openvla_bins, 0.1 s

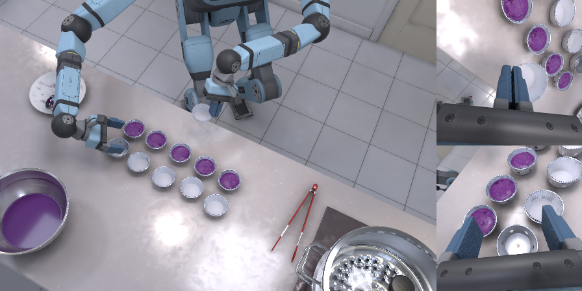R -320 -28 1333, 83 18 53, 12 86 -49, 85. L -13 -112 1343, -26 83 49, -92 -7 -38, 1. Camera 1249, 6 -50 -86

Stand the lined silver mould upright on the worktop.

123 131 132 128 128 127 230 128 128 128 128 128 128 0
